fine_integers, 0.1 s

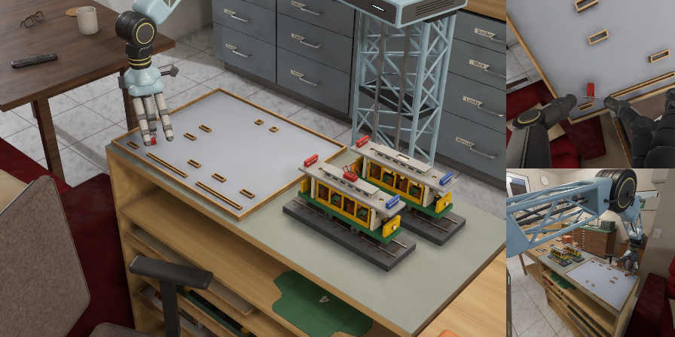R 926 47 939, 0 3 -100, 23 97 3, 48, tips 0 -37 175, 30 124 157, 0 34 178, -30 124 157. Camera 1609 1631 1957, -45 -69 -57, -83 56 -2
92579,4667,93936,3590,31193,443,4782,0,-3702,17530,3034,12440,15692,0,3410,17776,-3034,12441,15698

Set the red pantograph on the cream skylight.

92525,4742,93369,3588,31175,502,4092,0,-3310,17530,3034,12407,15739,0,3022,17776,-3034,12449,15690
